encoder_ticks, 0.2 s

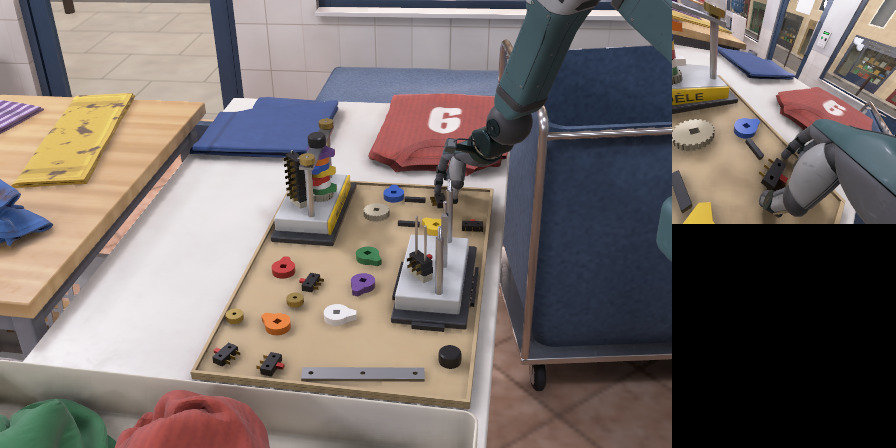R joints 86 54 104 -19 29, 128 -594 22, 30 -10 -95, -32 -95 0, 34, tips 16 13 124, 15 81 125, 6 44 73. Torso joints 695. Base. Camera 932 547 805, -38 -77 -52, -88 48 -5
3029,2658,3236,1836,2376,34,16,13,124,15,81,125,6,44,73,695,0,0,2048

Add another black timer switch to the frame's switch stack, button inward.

3025,2660,3230,1844,2375,26,15,19,124,15,77,125,6,44,70,695,0,0,2048
